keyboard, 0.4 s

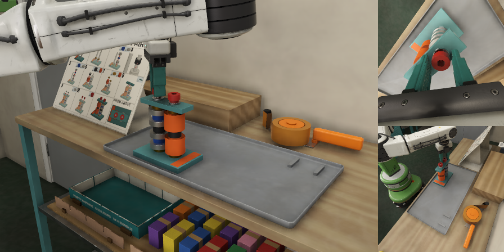R -78 245 875, 0 100 0, -25 0 97, 38. Camera 432, 0 37 93, 100 0 0

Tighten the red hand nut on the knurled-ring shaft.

> q51
